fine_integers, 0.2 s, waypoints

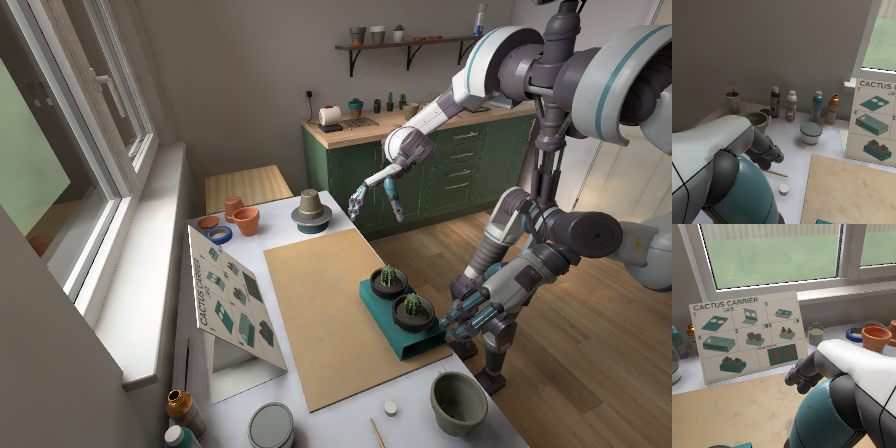R 512 -75 251, 26 50 -83, 89 -46 0, 119, tips 21 -14 152, 30 130 154, 5 130 154. L 503 312 251, 29 -49 -82, -86 -52 0, 119, tips 21 14 152, 30 -128 154, 6 -130 155. Base. Camera 886 656 760, -26 -80 -55, -94 34 -5
51197,-7519,25140,-23443,-14285,-7192,11900,2133,-1421,15157,3009,12969,15358,539,13017,15426,50293,31190,25106,23949,-13513,7407,11900,2099,1354,15171,3014,-12756,15429,574,-13018,15481,0,0,0

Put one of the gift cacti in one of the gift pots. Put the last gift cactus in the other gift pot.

done
